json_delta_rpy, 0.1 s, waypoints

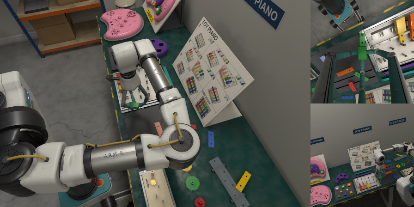R 421 34 68, 0 0 -100, 90 44 0, 29, tips 0 -21 199, 19 11 199, -17 10 199. Base. Camera 304 -490 812, 22 54 -82, 90 -44 -5

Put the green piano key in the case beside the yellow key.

{"arm": {"position": {"x": -5.6, "y": 37.9, "z": 2.3}, "rotation": {"roll": 0.2, "pitch": 0.0, "yaw": -49.0}, "grip": 0.08, "thumb": {"thumb_x": 0.0, "thumb_y": 4.1, "thumb_z": -1.2}, "index": {"index_x": -6.9, "index_y": -4.6, "index_z": -2.4}, "middle": {"middle_x": 5.3, "middle_y": -3.1, "middle_z": -1.2}}, "base": {"forward": 0.0, "left": -0.6, "turn_left": 0.0}}
